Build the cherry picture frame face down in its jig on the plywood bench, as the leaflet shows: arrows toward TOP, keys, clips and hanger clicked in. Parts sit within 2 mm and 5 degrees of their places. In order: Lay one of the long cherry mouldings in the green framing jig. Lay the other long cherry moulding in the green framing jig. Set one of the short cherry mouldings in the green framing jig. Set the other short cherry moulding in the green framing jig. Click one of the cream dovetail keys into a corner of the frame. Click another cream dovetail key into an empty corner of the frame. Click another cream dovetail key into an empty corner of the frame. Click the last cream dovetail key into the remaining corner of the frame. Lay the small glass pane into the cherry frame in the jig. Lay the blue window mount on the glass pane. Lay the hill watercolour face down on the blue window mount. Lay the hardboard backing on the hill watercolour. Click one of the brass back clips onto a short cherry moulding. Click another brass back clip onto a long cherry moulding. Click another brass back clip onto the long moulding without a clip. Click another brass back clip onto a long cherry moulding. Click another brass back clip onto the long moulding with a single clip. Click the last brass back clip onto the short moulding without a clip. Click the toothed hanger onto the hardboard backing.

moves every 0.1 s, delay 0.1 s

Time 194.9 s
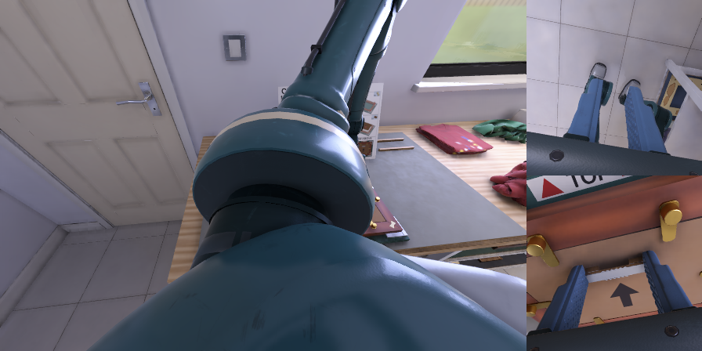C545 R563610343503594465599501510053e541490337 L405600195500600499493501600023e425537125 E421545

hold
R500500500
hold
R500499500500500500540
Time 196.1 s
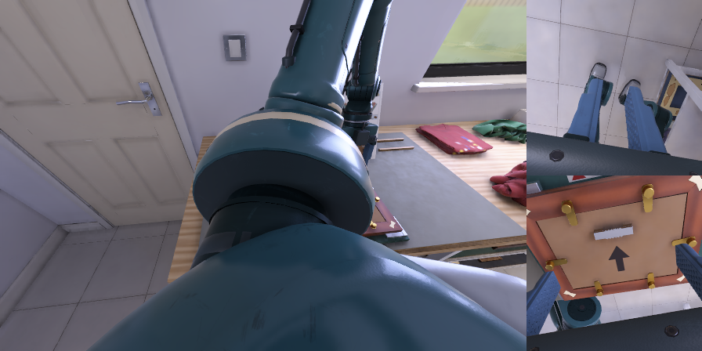C545 R562584348502597476598502518110e526474327 L405600195500600499493501600023e425537125 E421545

R498451521512492503500e442504511
R499452520512491502500e455507509
R499461515510493502500e471507506
R499471511507495502500e483505503
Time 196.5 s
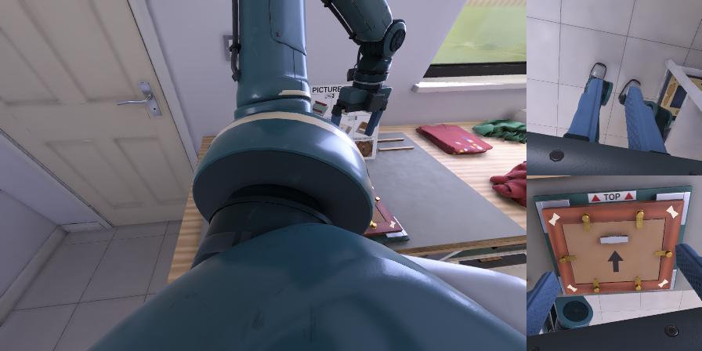C545 R562563356501600493595501530110e501474331 L405600195500600499493501600023e425537125 E421545

R500484506e492503502
R500494502501499500500
hold
hold
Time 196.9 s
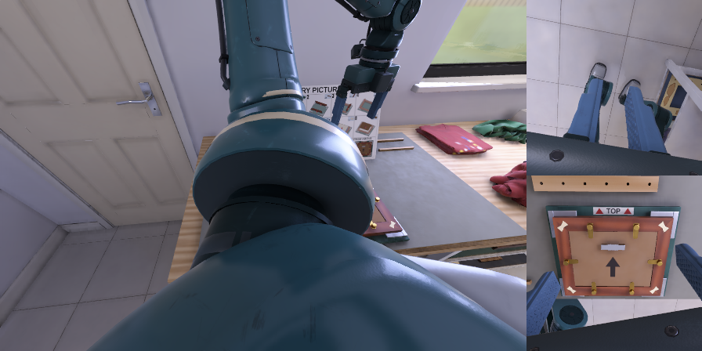C545 R562555359500600499594501535110e496475332 L405600195500600499493501600023e425537125 E421545

hold
hold
R501501500
hold
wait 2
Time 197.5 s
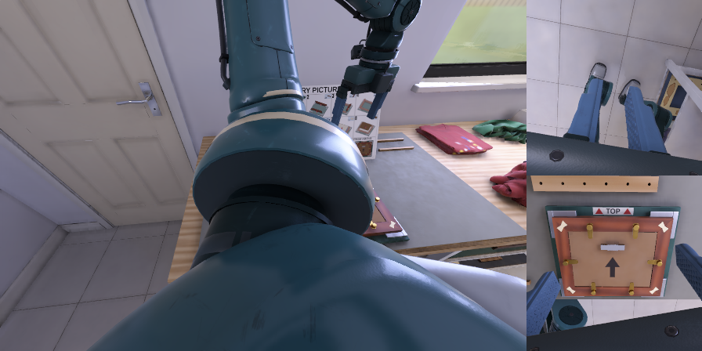C545 R562555359500600499594501535110e496475332 L405600195500600499493501600023e425537125 E421545

hold
hold
hold
hold
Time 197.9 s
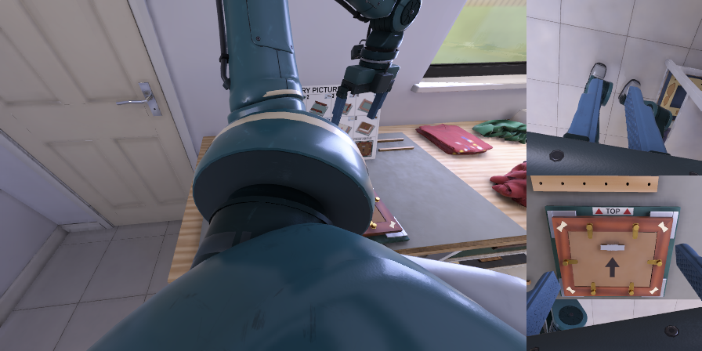C545 R562555359500600499594501535110e496475332 L405600195500600499493501600023e425537125 E421545

hold
hold
hold
hold
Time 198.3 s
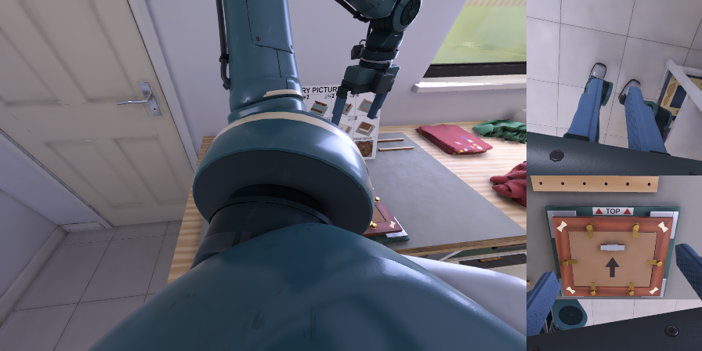C545 R562555359500600499594501535110e496475332 L405600195500600499493501600023e425537125 E421545

done
